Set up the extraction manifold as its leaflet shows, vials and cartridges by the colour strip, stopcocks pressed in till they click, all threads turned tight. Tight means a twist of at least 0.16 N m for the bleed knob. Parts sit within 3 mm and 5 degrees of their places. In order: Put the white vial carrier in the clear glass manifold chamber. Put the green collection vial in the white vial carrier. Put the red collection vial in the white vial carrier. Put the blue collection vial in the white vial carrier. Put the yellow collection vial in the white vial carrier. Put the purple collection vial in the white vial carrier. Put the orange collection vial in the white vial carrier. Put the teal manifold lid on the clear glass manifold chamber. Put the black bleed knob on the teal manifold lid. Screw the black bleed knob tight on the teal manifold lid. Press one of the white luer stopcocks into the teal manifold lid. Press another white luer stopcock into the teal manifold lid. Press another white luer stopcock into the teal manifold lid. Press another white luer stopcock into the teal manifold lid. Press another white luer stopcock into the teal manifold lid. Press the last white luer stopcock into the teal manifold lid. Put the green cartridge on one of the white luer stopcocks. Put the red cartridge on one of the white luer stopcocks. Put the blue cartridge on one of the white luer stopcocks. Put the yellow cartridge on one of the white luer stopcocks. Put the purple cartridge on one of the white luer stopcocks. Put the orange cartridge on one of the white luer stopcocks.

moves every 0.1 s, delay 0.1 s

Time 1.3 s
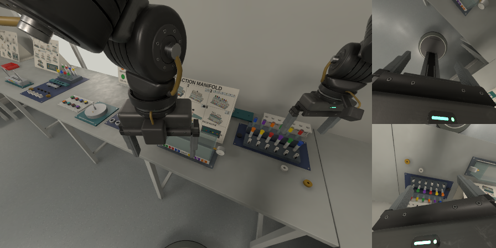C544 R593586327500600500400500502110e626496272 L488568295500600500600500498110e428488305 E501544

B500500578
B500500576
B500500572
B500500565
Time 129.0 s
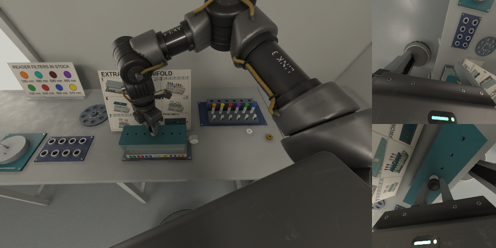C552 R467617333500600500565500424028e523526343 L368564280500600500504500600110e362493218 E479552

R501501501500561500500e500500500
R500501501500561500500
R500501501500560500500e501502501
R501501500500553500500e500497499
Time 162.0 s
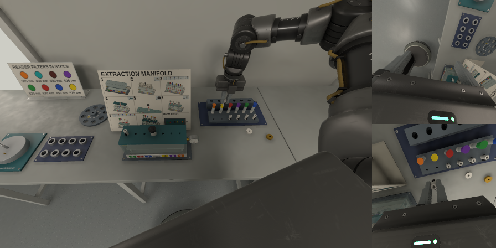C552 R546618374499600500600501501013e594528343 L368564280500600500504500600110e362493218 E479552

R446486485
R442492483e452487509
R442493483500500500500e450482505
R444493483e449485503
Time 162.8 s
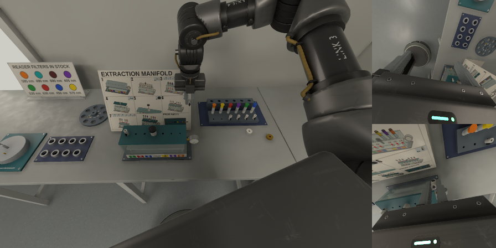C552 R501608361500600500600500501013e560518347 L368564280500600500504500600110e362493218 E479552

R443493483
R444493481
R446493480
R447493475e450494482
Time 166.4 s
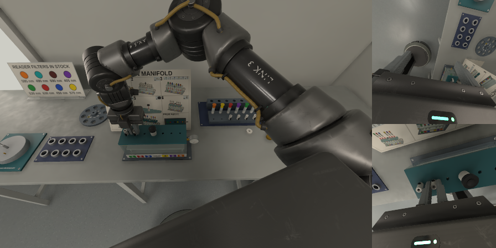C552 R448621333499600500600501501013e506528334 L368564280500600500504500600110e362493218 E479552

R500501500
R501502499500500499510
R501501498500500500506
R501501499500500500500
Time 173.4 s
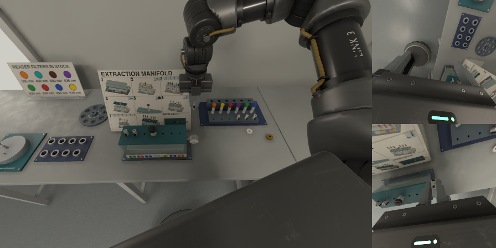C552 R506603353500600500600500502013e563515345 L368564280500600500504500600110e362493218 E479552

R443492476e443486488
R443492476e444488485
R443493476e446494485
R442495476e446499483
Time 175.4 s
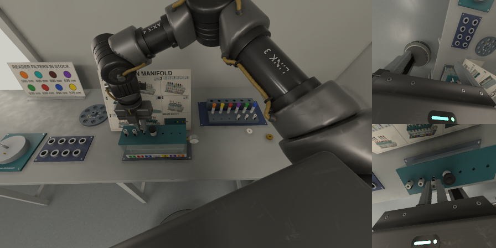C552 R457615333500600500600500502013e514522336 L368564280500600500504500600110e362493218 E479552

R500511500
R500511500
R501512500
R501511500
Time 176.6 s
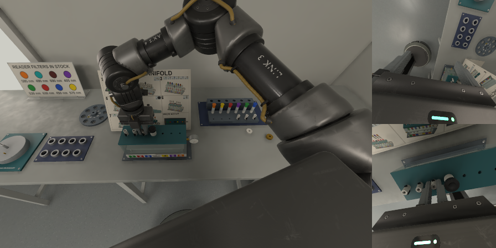C552 R457621333500600501600500502013e513526338 L368564280500600500504500600110e362493218 E479552

R501498499
hold
hold
hold
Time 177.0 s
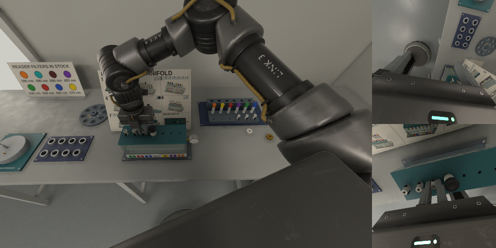C552 R457621332499600500600501502013e513526338 L368563280500600500504500600110e362493218 E479552

R500500499
R500501499500500500510
R500501499500500500506
hold
hold
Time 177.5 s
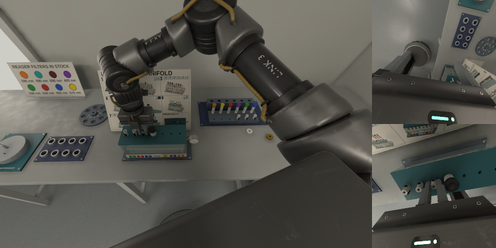C552 R457621332499600501600501502021e513526338 L368564280500600500504500600110e362493218 E479552

R501498501
R501486501
R503473502500500500504
R513469510
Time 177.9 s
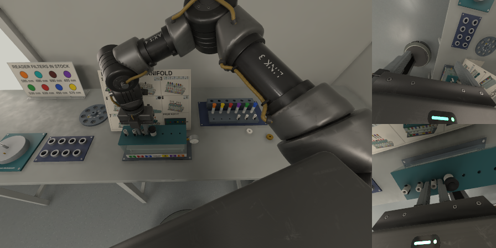C552 R457620332499600500600501502019e514525337 L368564279500600500504500600110e362493218 E479552

R527473521e529477506
R539486531
R546499536
R550508537
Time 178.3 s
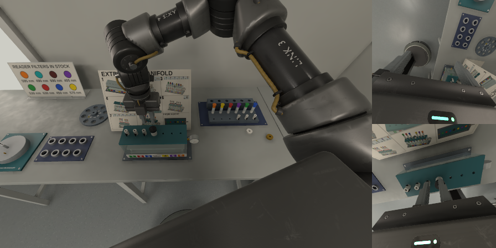C552 R466610340499600500600501502023e524517340 L368564280500600500504500600110e363493219 E479552

R551510534
R554510528
R555509522e548501509
R558509518
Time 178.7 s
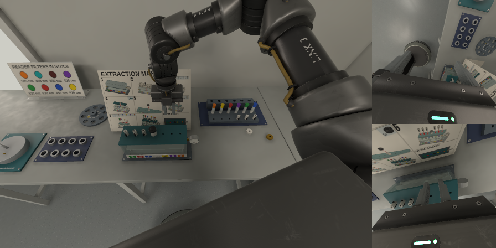C552 R485613352499600500600501502023e542519346 L368564279500600500504500600110e362493218 E479552

R559509517
R560510516
R559510515500500499500
R558509515
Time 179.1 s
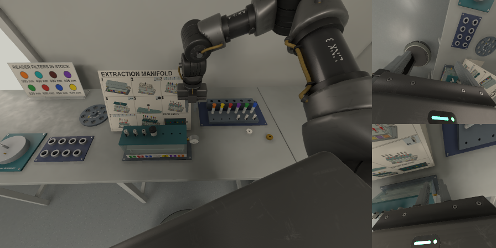C552 R508617359499600500600501502023e563520348 L368564280500600500504500600110e362493218 E479552

R558509515e551513495
R559509515e553514492
R559510515
R559510515
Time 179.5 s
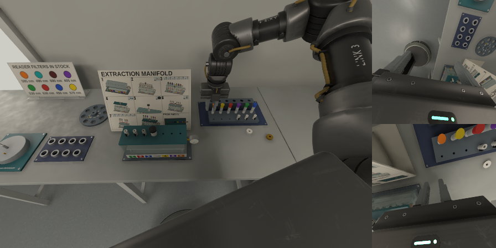C552 R532621365500600500600500502023e584525346 L368564280500600500504500600110e362493218 E479552

R558509515
R558510515e542517485
R557513515
R551525513
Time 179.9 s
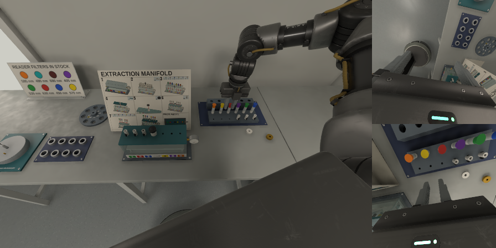C552 R554624371500600500600500502023e601530340 L368564280500600500504500600110e362493218 E479552

R539535511e519529494
R524538506
R510531503
R501517501
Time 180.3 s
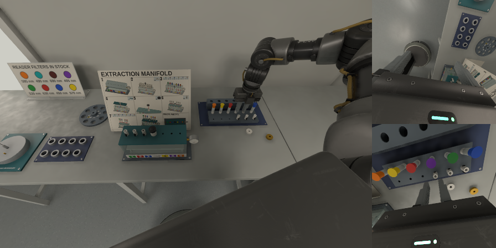C552 R571636375500600500600500502023e610540337 L368564280500600500504500600110e362493218 E479552

hold
R499500499
hold
hold
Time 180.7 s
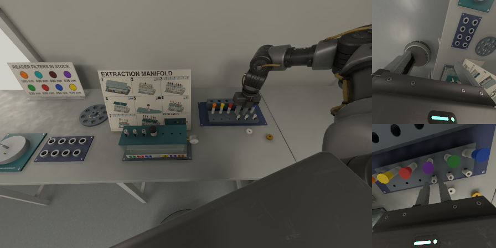C552 R571641375500600500600500502023e610543338 L368564280500600500504500600110e362493218 E479552

R500506500
R500513500e498510502
R500517500e498517502
R500517500
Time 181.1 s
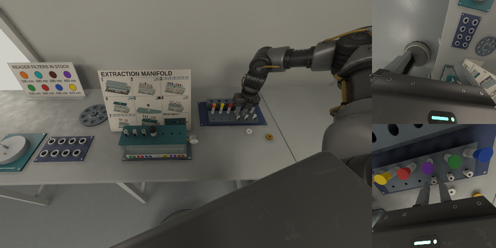C552 R571643375500600500600500502023e609544338 L368564280500600500504500600110e362493218 E479552

R501511500
R500505500
hold
R500500499500500500477
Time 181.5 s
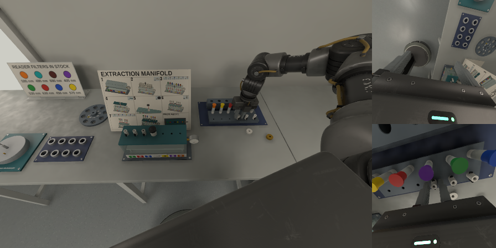C552 R571648375500600500600500502023e609548338 L368564279500600500504500600110e362493218 E479552

hold
hold
hold
R500498500
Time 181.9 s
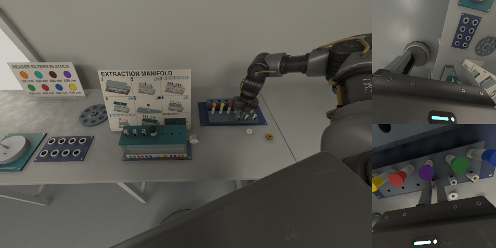C552 R571648375500600500600500502013e609548338 L368564280500600500504500600110e362493218 E479552

R500490500
R500479500
R499463500
R499450500
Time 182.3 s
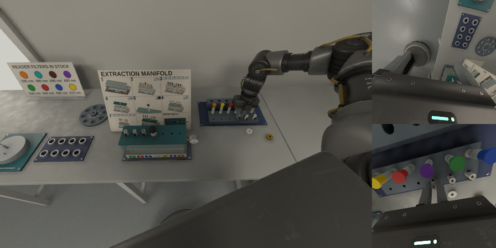C552 R571644375500600500600500502013e610546337 L368564279500600500504500600110e362493218 E479552

R495444498
R488446494e498468496
R474456488e487468502
R461469483e479468506
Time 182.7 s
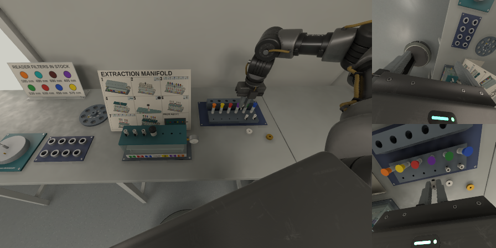C552 R569624374500600501600500502013e612537335 L368564280500600500504500600110e362493218 E479552

R451481478e472474510
R448489477e467482513
R447492476e465487514
R447493476e463490514
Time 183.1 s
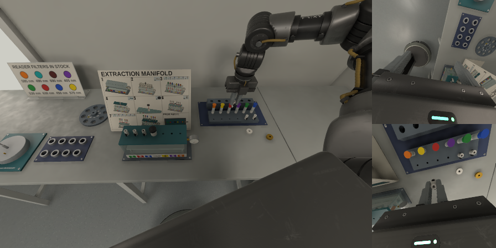C552 R552615367501600501600499502013e602526338 L368564280500600500504500600110e362493218 E479552

R447493476e460490513
R446493476
R447493476
R447493476
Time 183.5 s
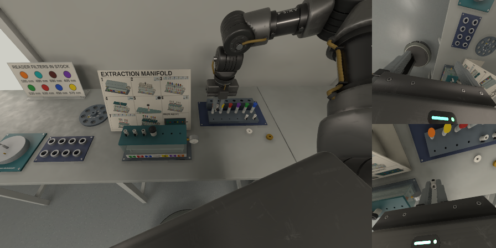C552 R531612358500600500600500502013e586522344 L368564280500600500504500600110e362493218 E479552

R447493475
R447493476e450491504
R447492476e448491501
R447492476e447491498
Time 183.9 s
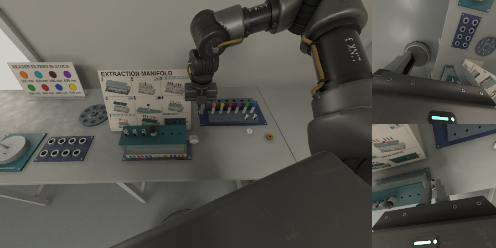C552 R510609348500600500600500502013e568519347 L368564280500600500504500600110e362493218 E479552

R448493476e448493495
R447495476
R449502477
R454511479
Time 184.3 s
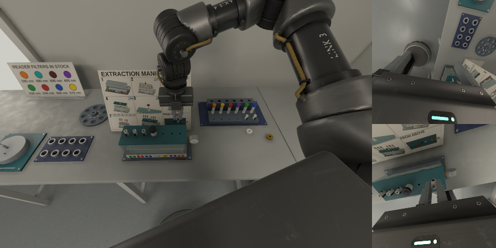C552 R490607339500600500600500502013e547516345 L368564280500600500504500600110e362493218 E479552

R469519486
R485521494
R496515499
hold
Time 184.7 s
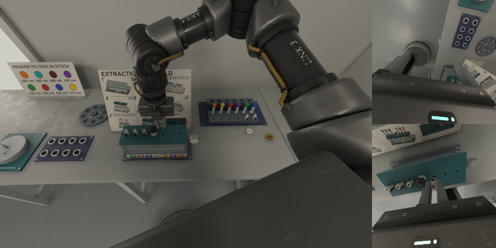C552 R476612333500600500600500502013e532521344 L368564280500600500504500600110e363493218 E479552

hold
hold
hold
hold
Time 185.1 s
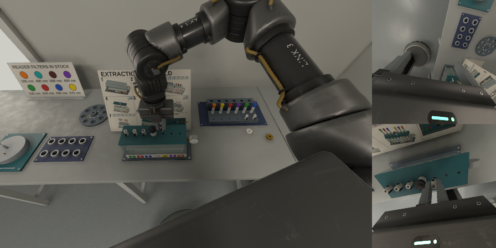C552 R476614333500600500600500502013e531522344 L368564280500600500504500600110e362493218 E479552

R501504499
R501508499
R501511498
R500511499
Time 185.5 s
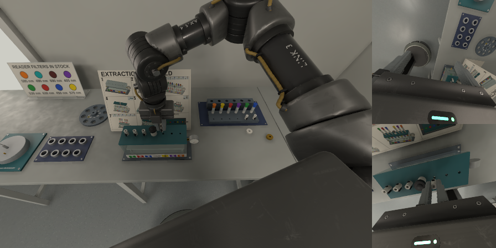C552 R476616333500600500600500502013e531523345 L368564280500600500504500600110e362493218 E479552

R500512499
R500512500
R500511500
R500511500
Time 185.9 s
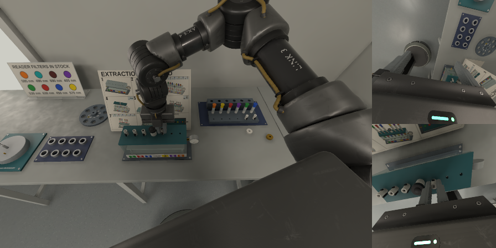C552 R476620333500600500600500502013e531527345 L368564280500600500504500600110e362493218 E479552

R500511499
R500515499
hold
R500513500
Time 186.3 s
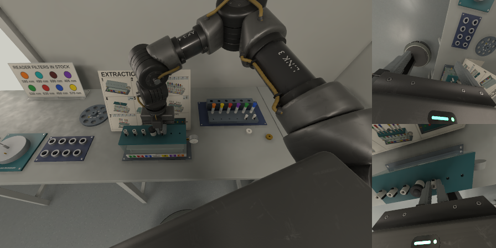C552 R476622333500600501600500501013e530528346 L368564280500600500504500600110e362493219 E479552

R500506500
R500499500e501496499
R500498500e501494499
R500497499
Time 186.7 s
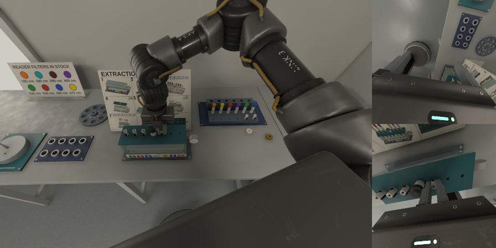C552 R476621333500600500600500502013e530527346 L368564280500600500504500600110e362493218 E479552

hold
hold
hold
hold
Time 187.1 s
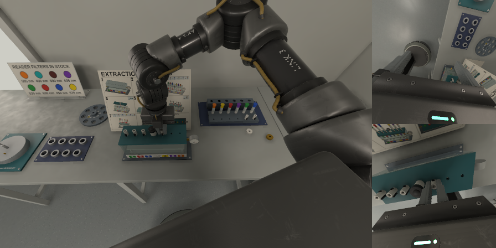C552 R476621333500600501600500501013e530527345 L368564280500600500504500600110e362493218 E479552

R500500500
R500502500500500500510
R500502500500500500506
hold
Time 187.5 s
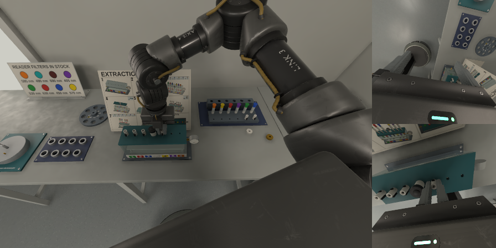C552 R476622333500600500600500501016e530527345 L368564280500600500504500600110e362493218 E479552

hold
R501498500
R501486499
R503473501500500500504
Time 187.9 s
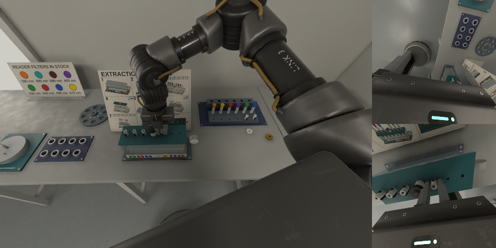C552 R476622333500600500600500502019e530527345 L368564280500600500504500600110e362493218 E479552

R516468507
R533474513
R548488519
R555501523
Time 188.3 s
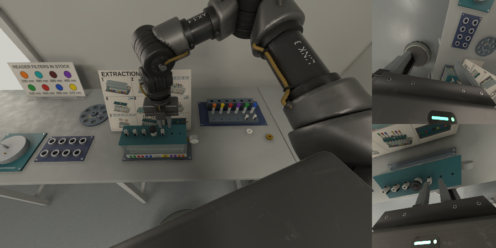C552 R482611335500600500600500502023e538520346 L368564280500600500504500600110e363493219 E479552

R559509524e558504507
R557511523e557505504
R556510523e557507501
R556510523e556509498
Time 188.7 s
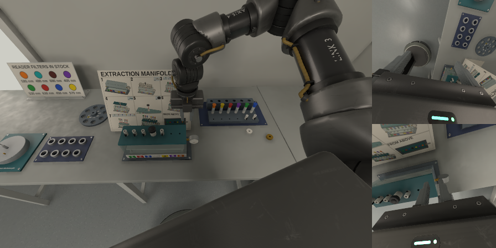C552 R504613344500600500600500502023e560521348 L368564279500600500504500600110e362493218 E479552

R558511523e556511495
R558511523e554511492
R558510524e552510489
R557510524e550509486
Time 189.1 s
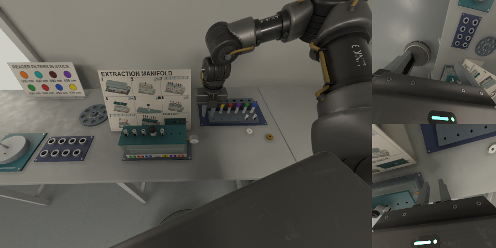C552 R526617353500600500600500502023e582525346 L368564280500600500504500600110e362493218 E479552

R557510523
R556510523
R556510523
R558511523
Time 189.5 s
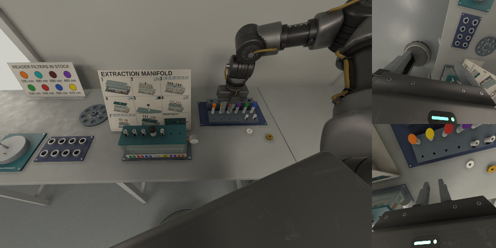C552 R549621362500600500600500502023e601529340 L368564280500600500504500600110e362493218 E479552

R557512523e531510483
R556514523e526511485
R548524520e517515491
R539536516e512526496
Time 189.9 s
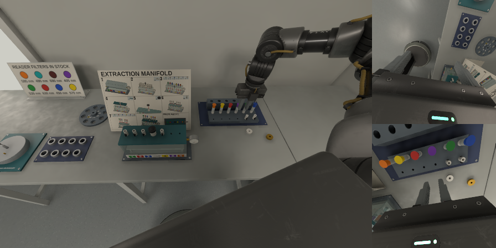C552 R571626371500600500600500502023e613534333 L368564280500600500504500600110e362493218 E479552

R524539510
R511532505
R502518501
R499506499
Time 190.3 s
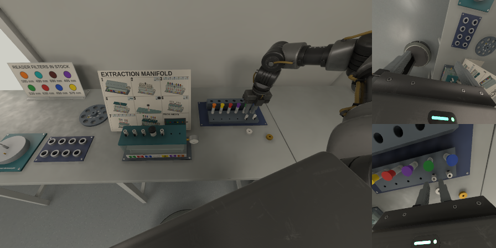C552 R582639375500600500600500502023e616543333 L368564279500600500504500600110e362493218 E479552

hold
hold
hold
R500507501
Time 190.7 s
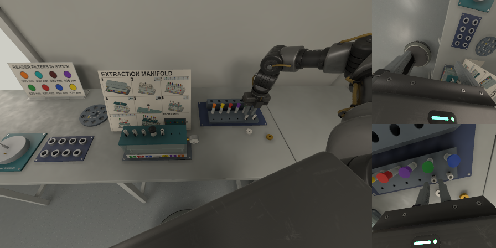C552 R582641375500600500600500502023e616544333 L368564280500600500504500600110e362493218 E479552

R499513500e498512502
R499517500e499515502
R500517500
R501511500
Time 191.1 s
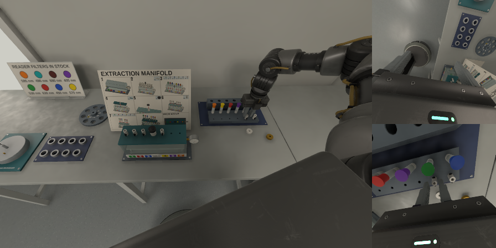C552 R582645375500600500600500502023e616547334 L368563279500600500504500600110e362493218 E479552

hold
hold
R499500500500500500477
hold
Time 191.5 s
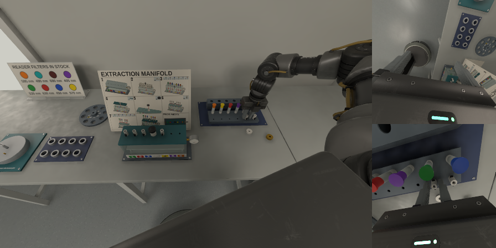C552 R582648375500600500600500502023e615549334 L368564280500600500504500600110e362493218 E479552

R500500500
hold
R500498500
R500490500
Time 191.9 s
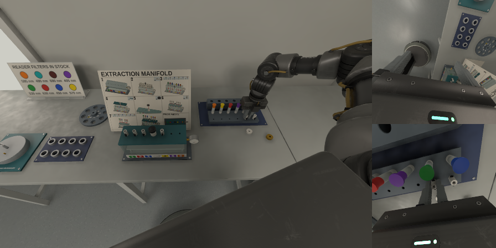C552 R582648375500600500600500502013e615549334 L368564280500600500504500600110e362493218 E479552

R500479500
R499462500
R497449498
R488444492
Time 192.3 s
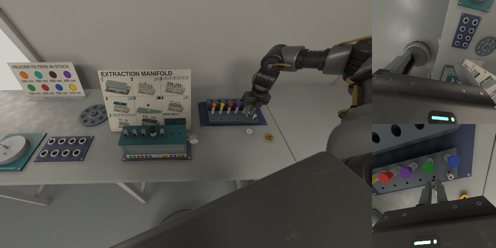C552 R582638375500600500600500502013e617545332 L368564280500600500504500600110e362493218 E479552

R478450484499500500500e498472497
R465465475e491473502
R455478469e485478507
R449488465e480485511
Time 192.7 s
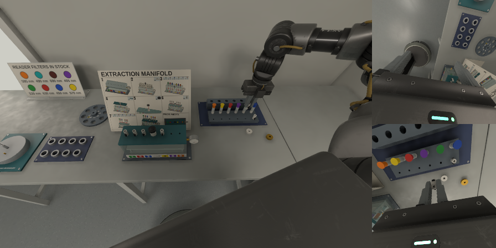C552 R572620369500600500600500501013e617535331 L368564280500600500504500600110e362493218 E479552

R448492465e474481513
R448493464e469480515
R448493464e463483517
R446493466e459486518
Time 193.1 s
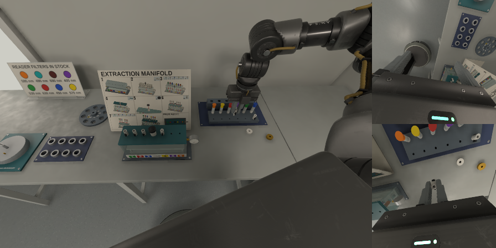C552 R552617355500600500600500502013e607528336 L368564280500600500504500600110e362493218 E479552

R444493469e452486518
R443493475e446486517
R441493479
R440493482
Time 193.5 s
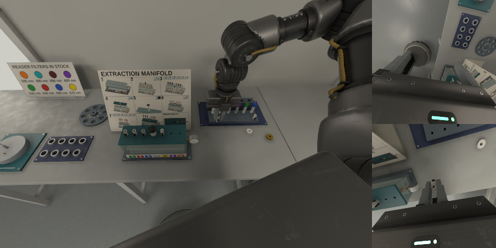C552 R530614344501600500600499501013e589522343 L368564280500600500503500600110e362493218 E479552

R439492484
R439492485
R439493486e439491500
R440495486
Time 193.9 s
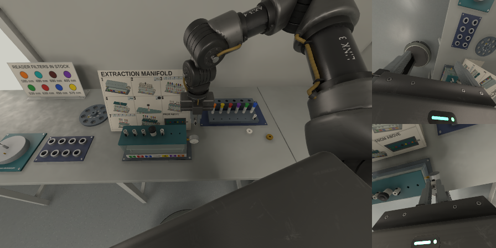C552 R506611338500600500600500501013e565519347 L368564280500600500504500600110e362493218 E479552

R443499487
R457507490
R474514494
R490512498
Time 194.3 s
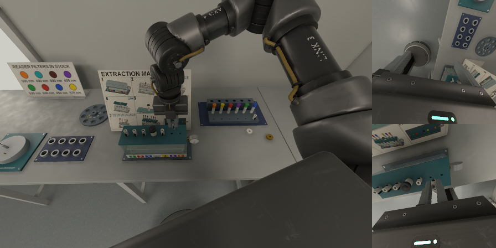C552 R487612334501600500600499502013e543518346 L368564280500600500504500600110e363493218 E479552

hold
hold
hold
hold
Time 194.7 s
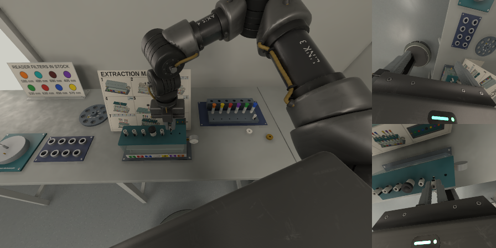C552 R485614333500600500600500501013e540521346 L368564280500600500504500600110e362493218 E479552

R499504500
R500509499
R500512499
R501511499501500501500
